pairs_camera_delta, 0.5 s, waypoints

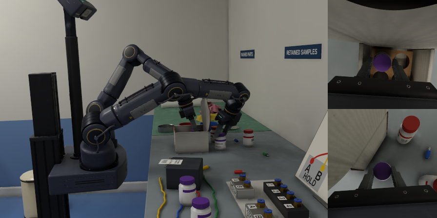R 259 111 1502, -26 80 54, 81 -12 57, 41. L 151 100 1580, 34 93 15, 1 16 -99, 48. Base. Camera 429, -4 -99 -15

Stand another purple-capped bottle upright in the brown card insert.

R: position x=-3 y=-84 z=-120 rotation rx=+1.0 ry=+23.9 rz=+3.7 grip=-4 | L: position x=-22 y=-143 z=+3 rotation rx=+3.2 ry=+19.8 rz=+5.5 grip=-18 | base forward=+0 left=+0 turn_left=+0.0
